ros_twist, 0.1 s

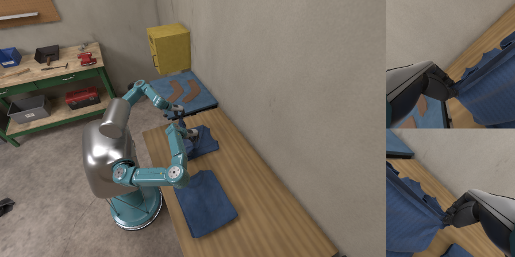R 550 -119 993, 14 -1 -99, 99 0 14, 0, tips 17 40 125, 22 52 126, 4 44 124. L 552 120 992, 14 0 -99, -99 1 -14, 0, tips 15 -36 125, 21 -50 125, 4 -50 125. Base. Camera 268 -788 1924, 26 62 -75, 91 -40 -2

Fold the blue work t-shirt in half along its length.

right_twist: {linear: {x: 0.004, y: 0.002, z: -0.001}, angular: {x: 0.00, y: 0.00, z: 0.00}}
right_gripper: {position: 0.000}
right_thumb: {thumb_x: 0.000, thumb_y: 0.000, thumb_z: 0.000}
right_index: {index_x: 0.000, index_y: 0.000, index_z: 0.000}
right_middle: {middle_x: 0.000, middle_y: 0.000, middle_z: 0.000}
left_twist: {linear: {x: 0.004, y: -0.004, z: -0.002}, angular: {x: 0.02, y: 0.01, z: 0.02}}
left_gripper: {position: 0.000}
left_thumb: {thumb_x: 0.000, thumb_y: 0.000, thumb_z: 0.000}
left_index: {index_x: 0.000, index_y: 0.000, index_z: 0.000}
left_middle: {middle_x: 0.001, middle_y: 0.011, middle_z: 0.003}
cmd_vel: {linear: {x: 0.000, y: 0.000}, angular: {z: 0.00}}
